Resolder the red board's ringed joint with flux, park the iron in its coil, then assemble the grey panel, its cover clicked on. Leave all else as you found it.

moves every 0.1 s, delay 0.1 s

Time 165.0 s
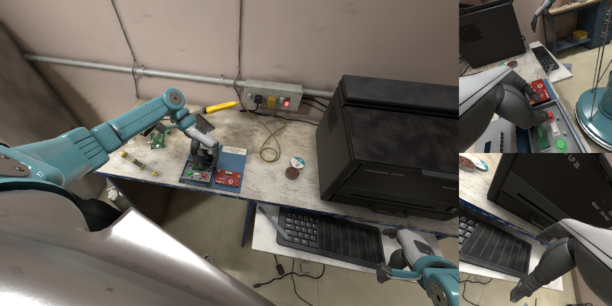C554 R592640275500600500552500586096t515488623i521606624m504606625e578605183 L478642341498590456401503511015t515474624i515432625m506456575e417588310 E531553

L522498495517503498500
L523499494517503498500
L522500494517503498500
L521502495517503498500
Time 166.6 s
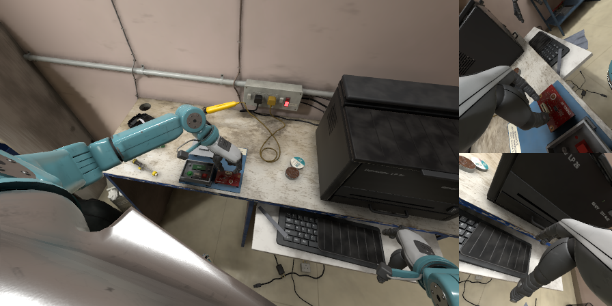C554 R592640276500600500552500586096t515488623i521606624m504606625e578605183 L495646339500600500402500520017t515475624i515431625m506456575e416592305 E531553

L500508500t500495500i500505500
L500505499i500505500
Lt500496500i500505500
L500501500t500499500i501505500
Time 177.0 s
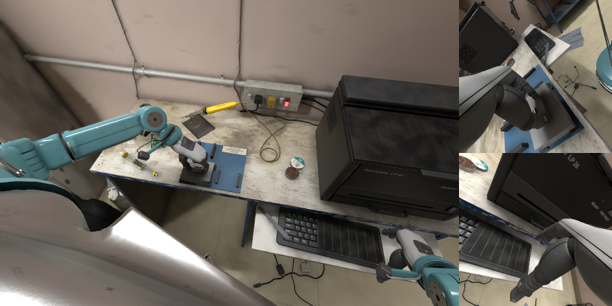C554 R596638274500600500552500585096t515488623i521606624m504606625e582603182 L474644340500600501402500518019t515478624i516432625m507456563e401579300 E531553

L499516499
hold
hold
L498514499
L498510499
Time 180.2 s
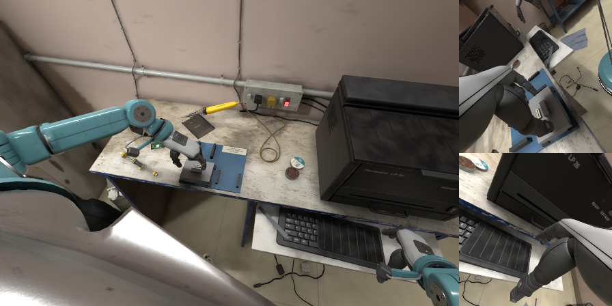C554 R592640276500600500552500586096t515488623i521606624m504606625e578605183 L465637338501600500401501510041t515491624i516415625m507457573e390574298 E531553

L477476489499490495500e475477475
L477477490499490495500t500499500e480493464
L475476490499489495500m500499501e484503456
L476479491499491496500e489505460
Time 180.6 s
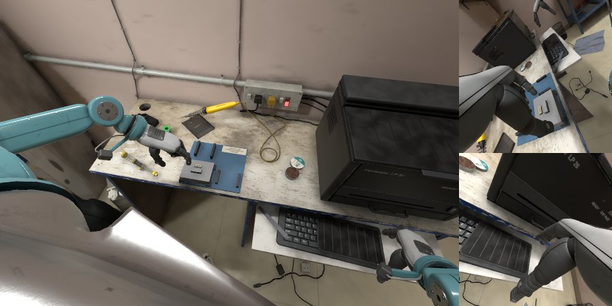C554 R592640275500600500552500586096t515488623i521606624m504606625e578605183 L454625333511599500401511494040t515491624i516416625m507457574e378565283 E531553

L483485494499493497500e494504472
L491492497
hold
L499500500
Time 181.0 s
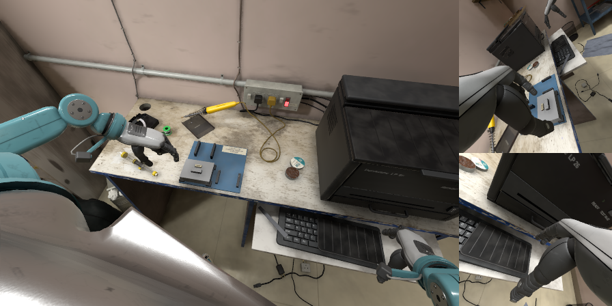C554 R596638274500600500552500585096t515488623i521606624m504606625e582603181 L454618331513599500402513488040t515491624i516416625m507456575e380564275 E531553

hold
hold
hold
hold
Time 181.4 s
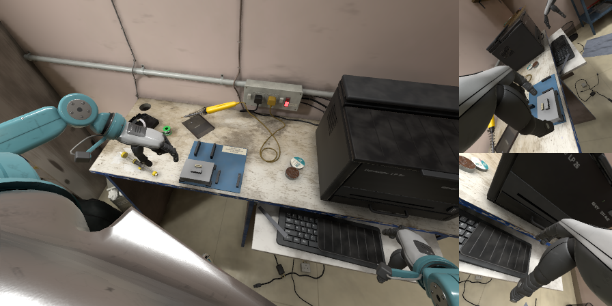C554 R592640276500600500552500586096t515488623i521606624m504606625e578605183 L449620331513599500402513487040t515491624i516416625m507456575e376566275 E531553

hold
hold
hold
hold
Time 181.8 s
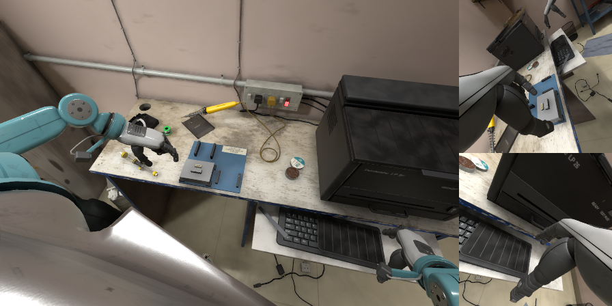C554 R592640276500600500552500586096t515488623i521606624m504606625e578605183 L449620331513599500402513487040t515491624i516416625m507456575e376566275 E531553

done
